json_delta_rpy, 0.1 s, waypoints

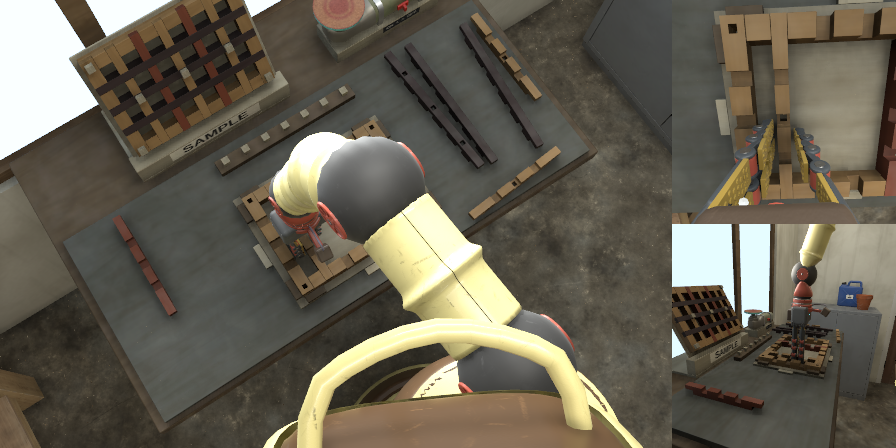R 461 252 53, -1 0 -100, 41 -91 -1, 25. Camera 73 235 1479, 28 -3 -96, -15 -99 -1

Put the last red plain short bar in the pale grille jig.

{"arm": {"position": {"x": 0.0, "y": 0.0, "z": 30.0}, "rotation": {"roll": 0.2, "pitch": -0.3, "yaw": -0.1}, "grip": 0.21}}
